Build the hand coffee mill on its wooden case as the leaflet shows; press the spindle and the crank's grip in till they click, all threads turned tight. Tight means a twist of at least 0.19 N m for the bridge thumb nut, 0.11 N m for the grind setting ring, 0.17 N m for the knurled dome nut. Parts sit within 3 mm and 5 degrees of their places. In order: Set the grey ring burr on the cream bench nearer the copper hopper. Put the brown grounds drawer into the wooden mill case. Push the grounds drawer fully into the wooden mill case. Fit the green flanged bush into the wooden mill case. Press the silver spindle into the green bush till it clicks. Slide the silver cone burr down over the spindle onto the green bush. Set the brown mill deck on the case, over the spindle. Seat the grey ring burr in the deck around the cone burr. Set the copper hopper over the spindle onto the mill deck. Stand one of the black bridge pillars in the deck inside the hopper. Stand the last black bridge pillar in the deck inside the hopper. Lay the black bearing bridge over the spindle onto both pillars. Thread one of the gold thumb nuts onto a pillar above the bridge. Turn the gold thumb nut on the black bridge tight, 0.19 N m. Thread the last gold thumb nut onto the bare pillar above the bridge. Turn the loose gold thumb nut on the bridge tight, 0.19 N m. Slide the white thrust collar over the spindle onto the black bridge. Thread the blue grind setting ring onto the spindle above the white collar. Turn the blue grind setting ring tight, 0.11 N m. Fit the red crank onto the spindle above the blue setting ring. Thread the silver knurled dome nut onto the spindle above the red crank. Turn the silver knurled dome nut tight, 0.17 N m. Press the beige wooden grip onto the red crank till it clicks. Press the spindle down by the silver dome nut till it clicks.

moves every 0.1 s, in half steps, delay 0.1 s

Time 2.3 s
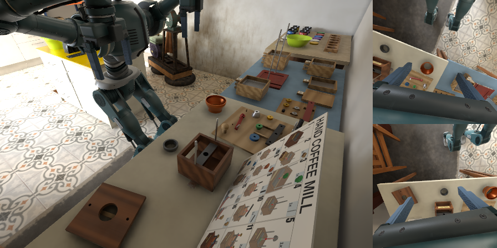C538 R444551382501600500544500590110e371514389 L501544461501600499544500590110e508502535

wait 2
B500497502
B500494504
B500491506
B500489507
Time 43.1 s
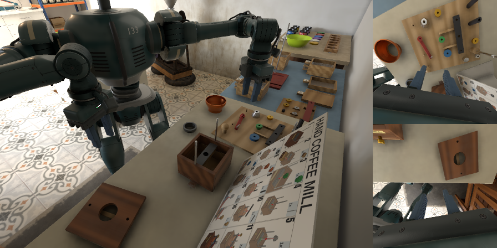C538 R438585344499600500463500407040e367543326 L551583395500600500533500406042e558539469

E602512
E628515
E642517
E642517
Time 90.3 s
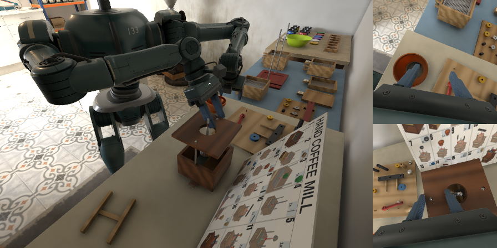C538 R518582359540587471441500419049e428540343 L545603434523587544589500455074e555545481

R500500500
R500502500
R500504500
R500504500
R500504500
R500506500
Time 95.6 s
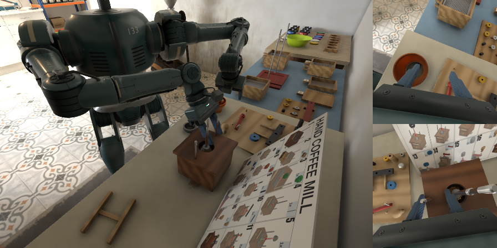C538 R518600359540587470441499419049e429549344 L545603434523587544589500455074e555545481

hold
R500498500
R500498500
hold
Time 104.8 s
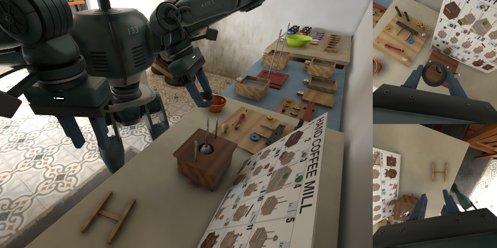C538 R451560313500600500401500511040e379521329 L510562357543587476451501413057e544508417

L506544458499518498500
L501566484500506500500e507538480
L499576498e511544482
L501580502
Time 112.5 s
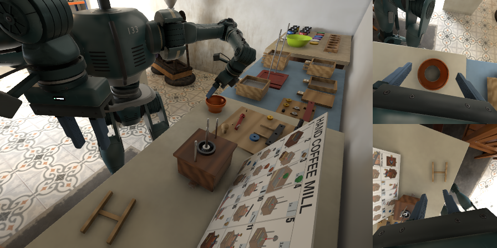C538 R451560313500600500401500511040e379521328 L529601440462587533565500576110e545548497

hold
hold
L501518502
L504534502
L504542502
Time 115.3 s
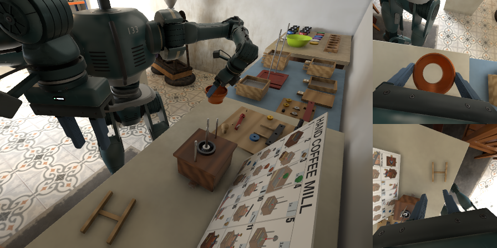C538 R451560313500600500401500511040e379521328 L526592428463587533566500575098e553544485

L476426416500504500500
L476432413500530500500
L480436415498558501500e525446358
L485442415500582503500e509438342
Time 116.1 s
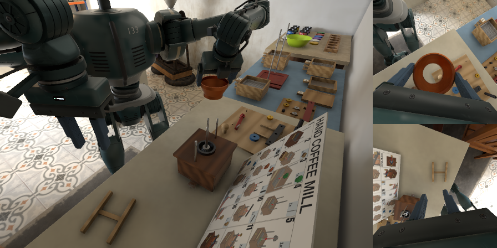C538 R451560313500600500401500511040e379521329 L518566391507586550599500487098e554518431

L491464413498602501500e417388420
L488466409498602501500e414404437
L487468405498600501500e424434447
L483470399498600501500e433452455
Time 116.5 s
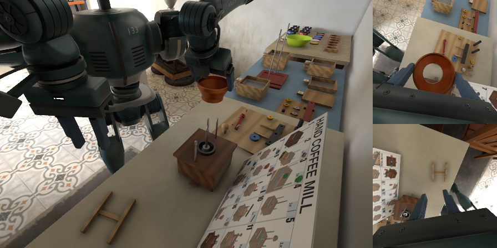C538 R451560313500600500401500510040e379521329 L516559374535586536572500431098e537499416

L481476393498598501500e443470460
L479488397498588501500e460492462
L478504409498572501500e477508465
L485530442498546501500e493516473
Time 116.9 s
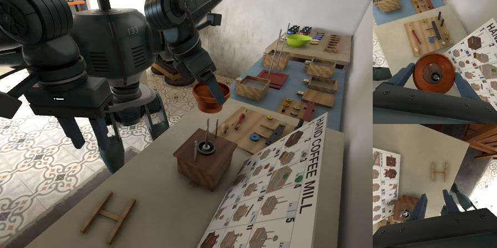C538 R451560313500600500401500511040e379521329 L511556354550586510518500402098e528496408

L493550473498526501500
L500568493
L502574499
L500578500
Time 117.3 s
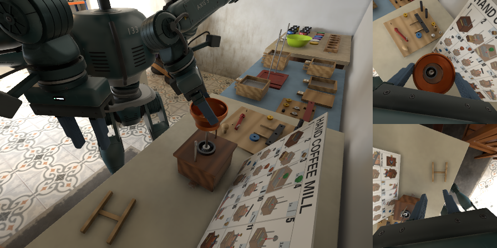C538 R451560313500600500401500510040e379521329 L511569350550587503507500400098e529501404

L498574501
L498566501
L498552501
L498532501
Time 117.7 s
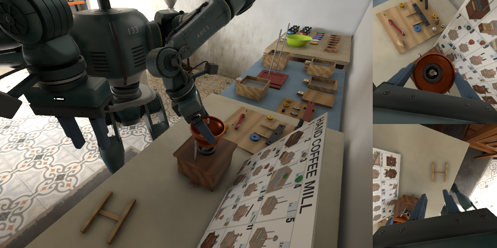C538 R451560313500600500401500511040e379521328 L510583350550587503507500400098e530508400

L500514500
hold
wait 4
L501502502
L501506502
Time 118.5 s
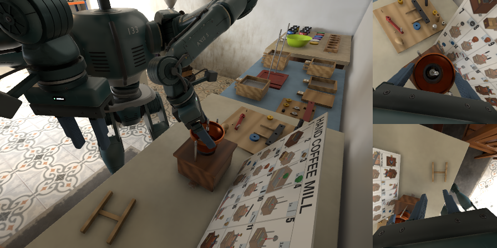C538 R451560313500600500401500511040e379521328 L510585350550587503507500400098e531509399

L500510503
L500510503
L501510502
L500510500
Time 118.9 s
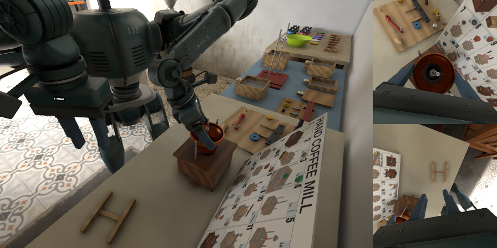C538 R451560313500600500401500511040e379521328 L511587350550587503507500400098e531510399

L500510500
L500510500
L500510500
L500510500
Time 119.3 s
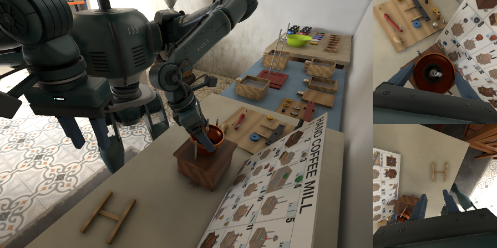C538 R451560313500600500401500511040e379521328 L511589350550587503507500400098e531511398

L500506500
L500502500
hold
hold
L500504500
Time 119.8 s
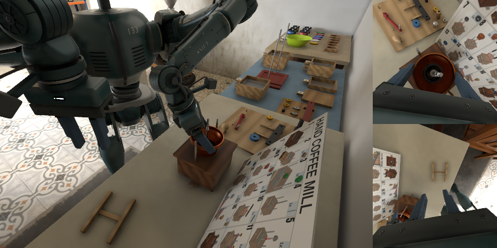C538 R451560313500600500401500511040e379521328 L511590350550587503507499400098e531512398

L500506500
L500510500
L500500500
hold
hold
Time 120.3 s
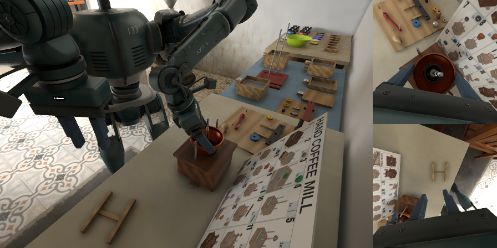C538 R451560313500600500401500511040e379521328 L511590350550587503507500400098e531512398

hold
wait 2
L500500500500500500510
hold
hold
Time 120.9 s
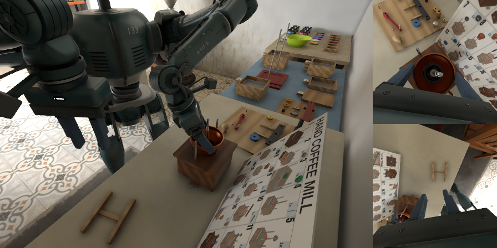C538 R451560313500600500401500511040e379521328 L511590350550587503507499400106e531512398

hold
L500492500
L500472500
L500452500
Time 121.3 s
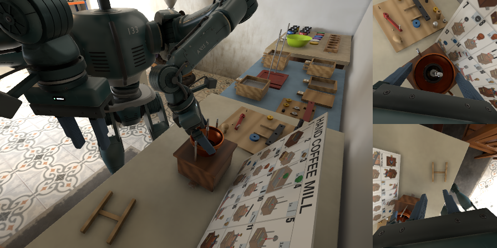C538 R451560313500600500401500511040e379521328 L511588350550587503507500400108e531511399

L500444500
L494444499
L482444499
L476446498e480470503
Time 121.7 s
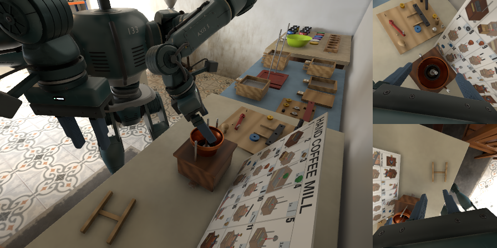C538 R451560313500600500401500511040e379521328 L508575350550587503507499400108e530506401

L480450500
L500454507500498500496
L534458520500492503500
L568462532500482507500
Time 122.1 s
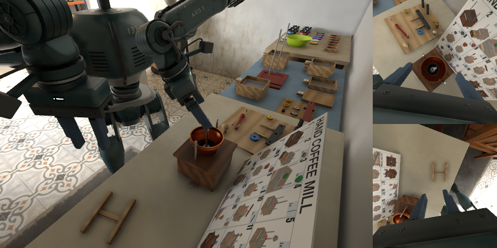C538 R451560313500600500401500511040e379521328 L509566352549587504509499400104e530501405

L592468541500472510496e555500569
L604478548498464511500e557506575
L608486550497458512496e557516577
L608494550495454514500e553524575
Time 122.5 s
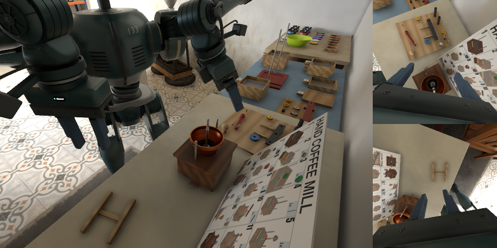C538 R451560313500600500401500511040e379521328 L530561361540591513533500406096e542503420

L608500550493450515496e548528572
L607504548492450513500e542532568
L610512548491448511496e537534564
L609518547488448511500e531536559
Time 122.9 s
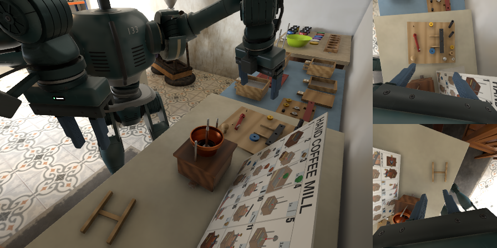C538 R451559313500600500401500511040e379521328 L555562373521596520568500427088e552509435

L607524545488446511496e526538555
L604530543487448509500e521538549
L602538542486448508496e519538543
L601544540485448506500
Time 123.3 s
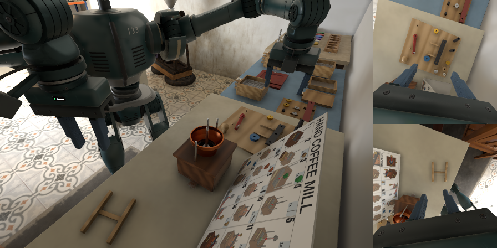C538 R451560313500600500401500511040e379521328 L574568380508598516588500453080e556517445

L601554540485450503496
L597562538485452503500
L591572533486456501496e511548519
L581580530486460501500e511552515
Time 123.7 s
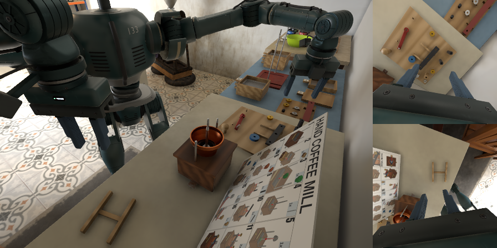C538 R451560313500600500401500511040e379521328 L595580388501600507599500486072e559526451

L569590526487464499496
L554588520490472500500
L535572511494484499496
L519548506
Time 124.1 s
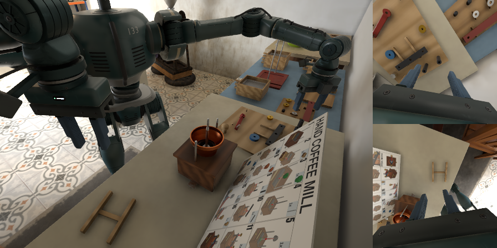C538 R451560313500600500401500511040e379521329 L607598392499600500600501507064e560534451

L507524502499500498496
L503508500
L500502500500500497496
L500500500
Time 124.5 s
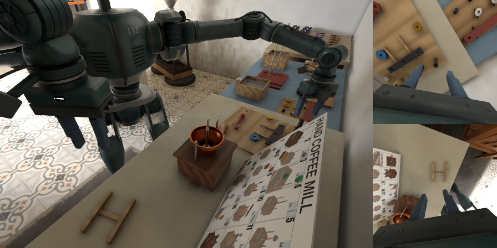C538 R451560313500600500401500511040e379521329 L608601393500600500600500507056e561536451

L500500500500500500496
hold
L499500498500500500496
L500500500500500500500
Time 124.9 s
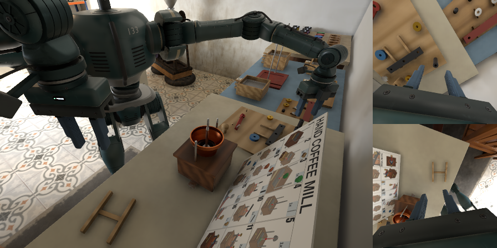C538 R451560313500600500401500511040e379521329 L608601393500600500600500507048e561536451

L500500500500500500496
hold
L500500500500500500496
hold
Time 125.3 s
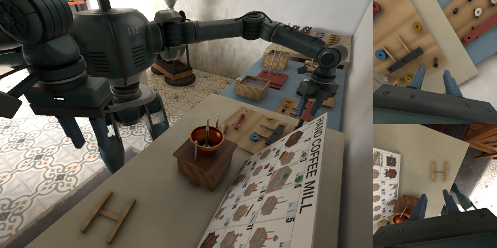C538 R451560313500600500401500510040e379521329 L608601393500600500600500507040e561536451

L500500500500500500494
L500510500
L502526499
L503536498
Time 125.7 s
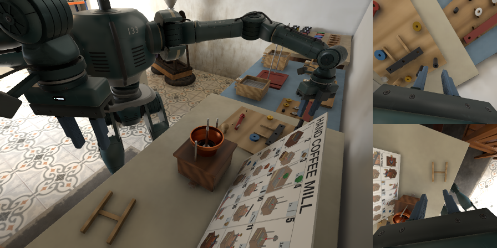C538 R451560313500600500401500510040e379521329 L608603393500600500600500507034e561536450

L503540498500502500500
L502540499
L500538500
L500528500
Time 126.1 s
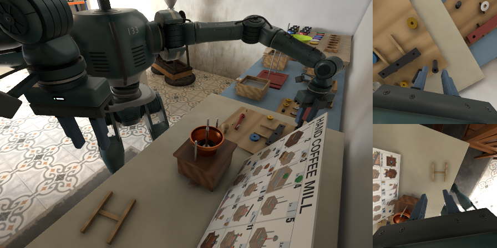C538 R451560313500600500401500511040e379521329 L608612392500600500600500506034e561539448

hold
hold
L500498500500500500466
hold
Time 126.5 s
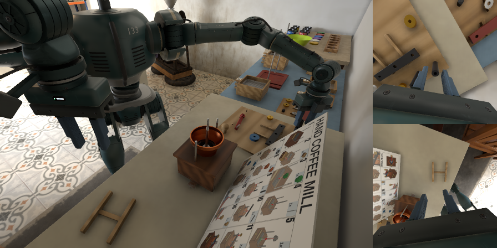C538 R451560313500600500401500511040e379521329 L608613392500600500600500506030e561540448

hold
hold
hold
hold
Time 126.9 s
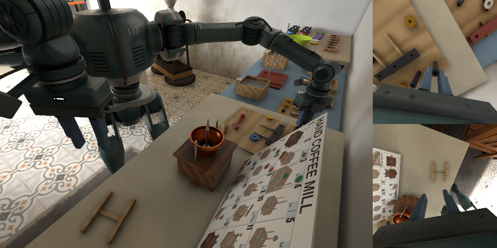C538 R451560313500600500401500511040e379521329 L608613392500600500600500506015e561540448

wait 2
L500480500
L497460500
L489440495e500474510
L479432488500502500500
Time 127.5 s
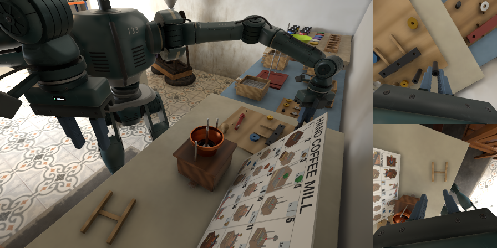C538 R451559313500600500401500511040e379521329 L607604392500600500600500506015e561537449

L461422477500506500500
L442420468501510502500
L430424462501514502500
L422432458501516502500
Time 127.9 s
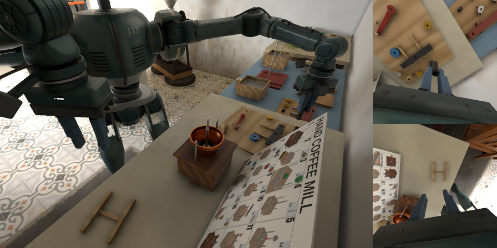C538 R451560313500600500401500511040e379521329 L597590386500600500600500499015e560532452

L417438454500516500500e495474494
L416442453498518501500e495470486
L413448452498518501500
L410454452501518502500
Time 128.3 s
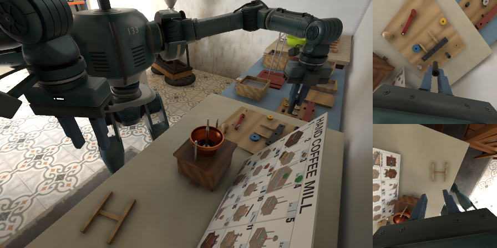C538 R451559313500600500401500510040e379521329 L579578377500600500599500487015e559526449

L409460450501520502500
L408462449501520502500
L406466450498520501500e488472457
L406470450498520501500e484468455
